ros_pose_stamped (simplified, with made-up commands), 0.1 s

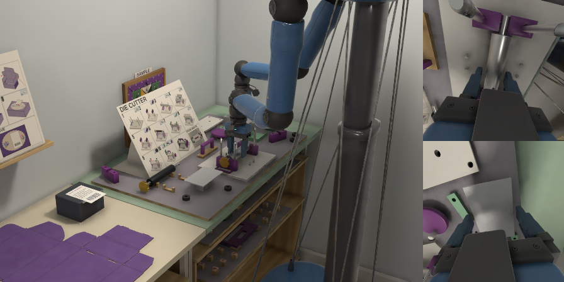R 529 -354 69, 0 0 -100, -9 -100 0, 94. L 349 11 64, 0 0 -100, -100 1 0, 48. Base. Camera -625 1845 1001, 47 -79 -39, -86 -52 1
right_pose: {position: {x: 0.5292, y: -0.3537, z: 0.0692}, orientation: {x: -0.999, y: 0.044, z: 0.000, w: 0.001}}
right_gripper: {position: 0.0940}
left_pose: {position: {x: 0.3488, y: 0.0110, z: 0.0640}, orientation: {x: -0.705, y: 0.709, z: 0.003, w: 0.001}}
left_gripper: {position: 0.0483}
base: {forward: 0.0000, left: 0.0000, turn_left: 0.000}

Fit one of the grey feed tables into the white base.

right_pose: {position: {x: 0.5291, y: -0.3537, z: 0.0695}, orientation: {x: -0.999, y: 0.044, z: 0.000, w: 0.001}}
right_gripper: {position: 0.0540}
left_pose: {position: {x: 0.3489, y: 0.0109, z: 0.0641}, orientation: {x: -0.705, y: 0.709, z: 0.003, w: 0.000}}
